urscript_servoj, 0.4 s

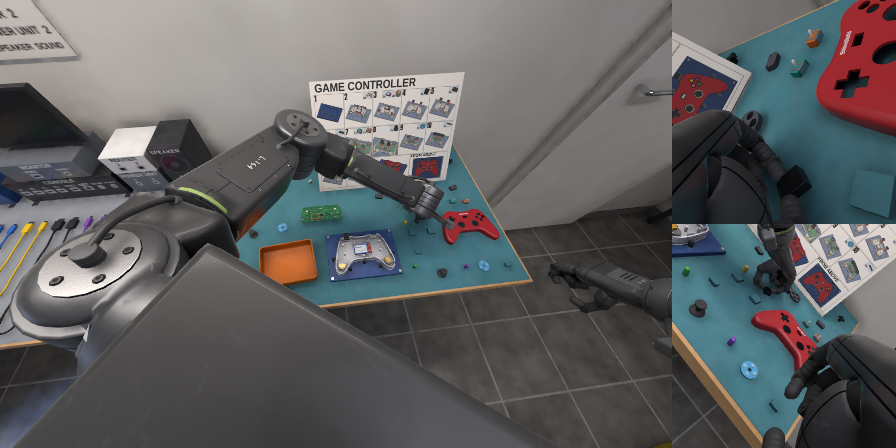R joints 87 86 -101 118 97 -43 -24, 428 -302 122, 0 0 -100, 65 76 0, 15, tips 14 20 91, 14 59 91, 5 37 63, -8 34 56, -17 33 50. L joints 77 14 -110 83 38 -59 90, 564 -10 -3, 0 0 -100, -100 7 0, 6, tips 15 -26 90, 15 -50 91, 6 -37 56, -8 -34 50, -18 -33 46. Torso joints 764. Base. Head 29 59. Camera 113 31 569, 45 25 -85, 48 -88 0
servoj([1.5235, 1.4998, -1.7713, 2.0671, 1.6973, -0.7443, -0.4170]) # right
rq_move(208) # right
set_thumb([0.014, 0.020, 0.091]) # right
set_index([0.014, 0.059, 0.091]) # right
set_middle([0.005, 0.037, 0.063]) # right
set_ring([-0.008, 0.034, 0.056]) # right
set_little([-0.017, 0.033, 0.050]) # right
servoj([1.3498, 0.2374, -1.9197, 1.4483, 0.6685, -1.0329, 1.5648]) # left
rq_move(237) # left
set_thumb([0.015, -0.026, 0.090]) # left
set_index([0.015, -0.050, 0.091]) # left
set_middle([0.006, -0.037, 0.056]) # left
set_ring([-0.008, -0.034, 0.050]) # left
set_little([-0.018, -0.033, 0.046]) # left
set_torso([0.764])
set_base([0.000, 0.000, 0.0000])
set_head([0.5023, 1.0235])

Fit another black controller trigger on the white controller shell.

servoj([1.5245, 1.5012, -1.7708, 2.0709, 1.6940, -0.7451, -0.4128]) # right
rq_move(207) # right
set_index([0.014, 0.058, 0.091]) # right
set_little([-0.017, 0.033, 0.049]) # right
servoj([1.4329, 0.3843, -1.9204, 1.6803, 0.6852, -1.0063, 1.4608]) # left
rq_move(250) # left
set_thumb([0.015, -0.028, 0.089]) # left
set_index([0.015, -0.048, 0.090]) # left
set_middle([0.005, -0.037, 0.056]) # left
set_ring([-0.008, -0.035, 0.050]) # left
set_little([-0.017, -0.034, 0.045]) # left
set_base([0.000, 0.000, -0.0005])
